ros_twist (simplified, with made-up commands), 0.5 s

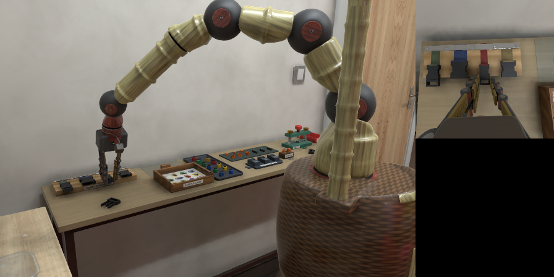R 700 346 47, 30 -7 -95, -25 -97 0, 26. Base. Camera -276 929 487, 64 -72 -27, -74 -67 1

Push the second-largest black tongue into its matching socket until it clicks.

twist: {linear: {x: 0.000, y: 0.000, z: 0.000}, angular: {x: 0.00, y: 0.00, z: 0.00}}
gripper: {position: 0.039}
cmd_vel: {linear: {x: 0.000, y: 0.000}, angular: {z: 0.002}}
